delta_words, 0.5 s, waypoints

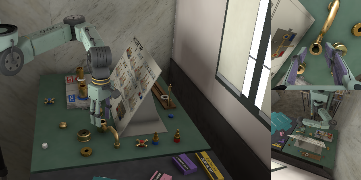R -111 639 994, 0 100 0, -62 0 -79, 51. Base. Camera 1456, 1 46 89, 100 -2 0

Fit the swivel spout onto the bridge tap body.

R down 34 away 1 B500500500
